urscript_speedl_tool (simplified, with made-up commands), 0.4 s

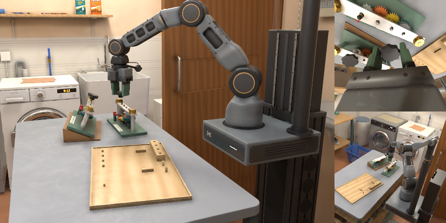R -198 271 1429, -1 100 -1, 83 0 -56, 44. Base. Camera 439, 0 24 97, 100 0 0

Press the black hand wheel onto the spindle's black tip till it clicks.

speedl(in_tool([0.141, -0.117, 0.025, 0.01, -0.01, 0.14]), a=5)
rq_move(161)
set_base([0.000, 0.000, 0.000])
